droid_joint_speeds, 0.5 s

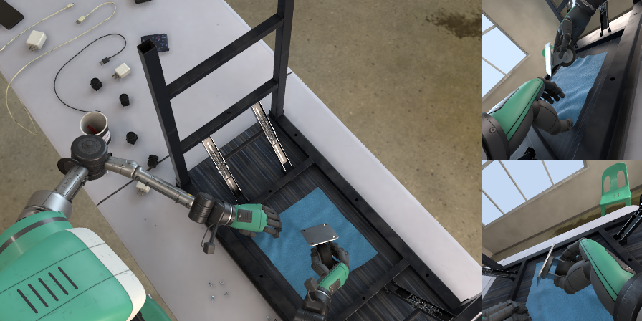R joints 54 59 -48 102 50 -23 89, 660 -173 849, 34 82 -46, 92 -38 1, 32, tips 11 22 124, 18 68 125, 2 69 125, -14 70 122, -29 65 109. L joints 79 39 -81 107 34 -40 42, 575 -29 782, 26 -22 -94, -71 62 -34, 50, tips 15 -15 124, 21 -79 125, 4 -79 125, -13 -80 121, -28 -82 109. Torso joints 145. Camera 247 -386 2340, 24 33 -91, 79 -61 -2

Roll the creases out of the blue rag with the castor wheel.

[-0.28, 0.03, 0.08, 0.15, -0.27, 0.06, 0.14, 0.83, 0.006, -0.001, 0.000, 0.000, 0.000, 0.000, 0.000, 0.000, 0.000, 0.000, 0.000, 0.000, -0.003, 0.001, 0.001, 0.00, 0.00, 0.00, 0.00, 0.00, 0.00, 0.00, 0.44, 0.000, 0.000, 0.000, 0.000, 0.000, 0.000, 0.000, 0.000, 0.000, 0.000, 0.000, 0.000, 0.000, 0.000, 0.000, 0.000]
